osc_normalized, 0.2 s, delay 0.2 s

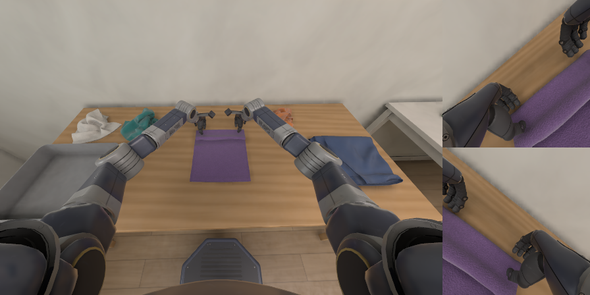R 711 -95 842, -4 7 -100, 99 10 -3, 33, tips 15 23 124, 21 71 126, 4 71 126, -12 71 122, -28 73 109. L 704 104 833, -5 -6 -100, -99 11 5, 33, tips 15 -23 124, 21 -71 125, 4 -71 125, -12 -71 122, -28 -73 110. Base. Head 0 52. Camera 110 0 1427, 62 0 -79, 0 -100 0

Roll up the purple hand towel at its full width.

[0.000, 0.000, -0.020, 0.000, 0.000, 0.000, 0.32, 0.000, 0.000, 0.000, 0.000, 0.000, 0.000, 0.000, 0.000, 0.000, 0.000, 0.000, 0.000, 0.000, 0.000, 0.000, 0.002, 0.000, -0.004, 0.000, -0.007, 0.000, 0.31, 0.000, 0.000, 0.000, 0.000, 0.000, 0.000, 0.000, 0.000, 0.000, 0.000, 0.000, 0.000, 0.000, 0.000, 0.000, 0.000, 0.000, 0.000, 0.000, 0.000]
